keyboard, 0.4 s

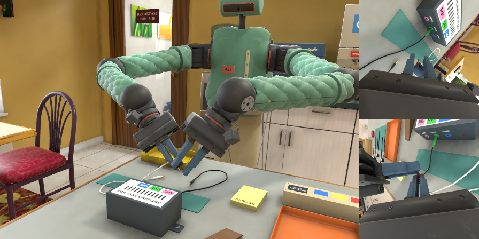R -1 266 668, 55 66 -51, -80 59 -11, 5. L 11 263 638, -58 81 -8, -80 -59 -10, 23. Camera 334, 1 23 97, 100 -3 0

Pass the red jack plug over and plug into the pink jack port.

R> x5 L> d8 r9 w1 z3
